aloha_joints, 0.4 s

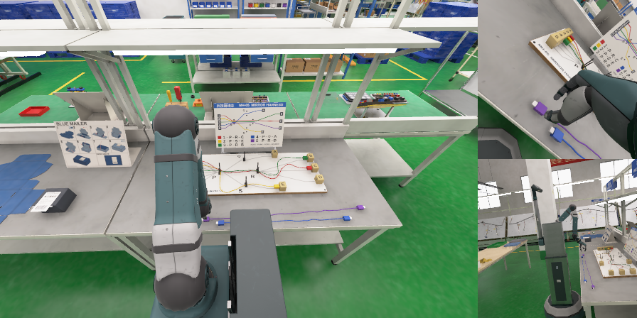R joints 87 42 145 -38 -1, 90 -337 891, -2 11 -99, 6 -99 -11, 17, tips 15 24 125, 16 69 126, 6 43 74. Torso joints 756. Base. Head -92 46. Camera -62 91 1709, -2 -70 -72, -100 3 0
[1.525, 0.734, 2.535, -0.665, -0.020, 0.18, 0.015, 0.024, 0.125, 0.016, 0.069, 0.126, 0.006, 0.043, 0.074, 0.756, 0.000, 0.000, 0.000, -1.600, 0.798]

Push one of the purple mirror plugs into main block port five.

[1.534, 0.971, 2.496, -0.969, -0.031, 0.19, 0.016, 0.024, 0.125, 0.016, 0.070, 0.126, 0.006, 0.043, 0.074, 0.756, 0.000, 0.000, 0.000, -1.598, 0.798]
